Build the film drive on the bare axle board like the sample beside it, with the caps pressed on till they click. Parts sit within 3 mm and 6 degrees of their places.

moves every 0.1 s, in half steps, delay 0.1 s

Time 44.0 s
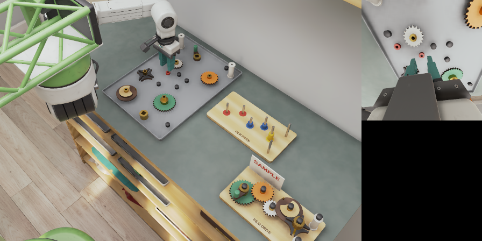C552 R481763517500600500571500430029e402694497

R502540500
R500536500
R500526500
hold
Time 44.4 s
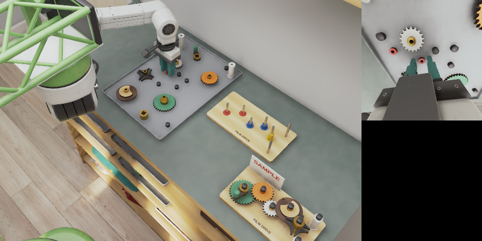C552 R481770518500600500571500430029e403699496

R500504500
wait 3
R500498500500500500470
Re500492502
hold
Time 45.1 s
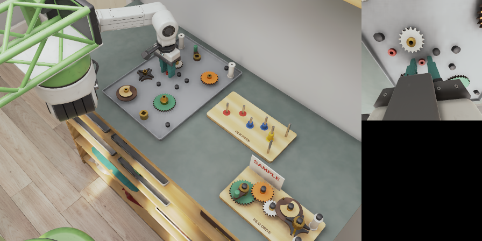C552 R481771518500600500571500430029e403698496

hold
hold
hold
hold
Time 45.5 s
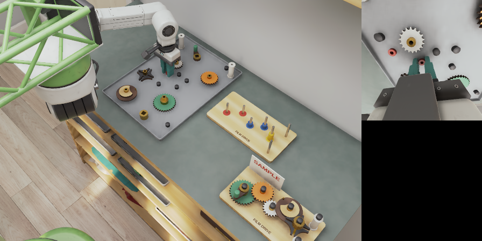C552 R481771518500600500571500430017e403698496

hold
R500492498
R503480496
R511462491
R525444479
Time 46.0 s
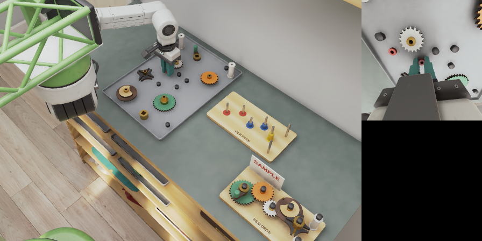C552 R482768517500600500571500430016e403696497

R545440466
R563448450e548474517
R577462440e564480517
R584472435e575486514
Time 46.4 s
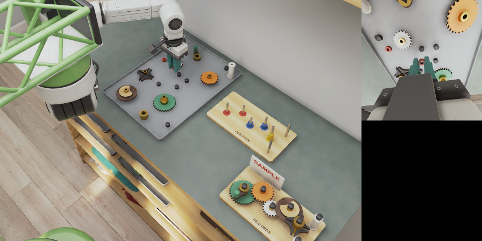C552 R494756507500600500571500430016e413691500

R586482435e581498509
R586490433e584500506
R586494433e589504500
R586494433e589502496
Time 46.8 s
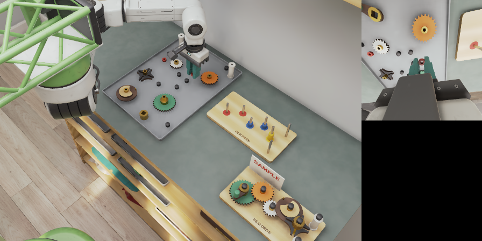C552 R510753495499600500571500430016e431691501

R586494433e590498492
R586494433e593498487
R586492433e596498481
R586492433e590502476
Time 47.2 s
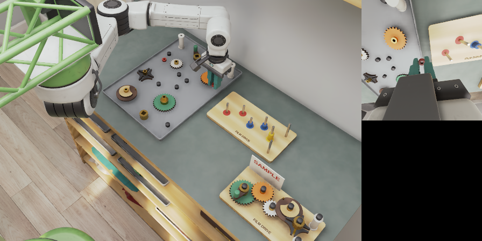C552 R528752482499600500571500430016e450690499

R582496435e589500472
R577500438e585500467
R563508450e567502471
R541516469
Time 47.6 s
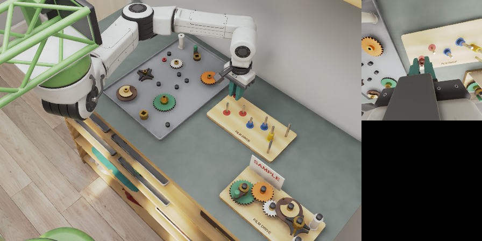C552 R545752468499600500571500430016e468690492

R518516486
R505508495
hold
hold
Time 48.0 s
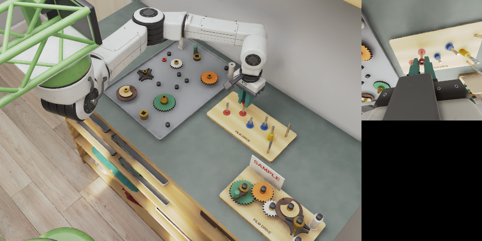C552 R549754466500600500571500430016e470692491

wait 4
R500502500
R500506500
R500510500
R500512500
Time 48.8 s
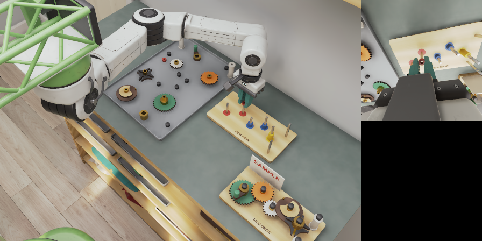C552 R549755466500600500571500430016e470692491

R500512500
R500512500
R500512500
R500512500
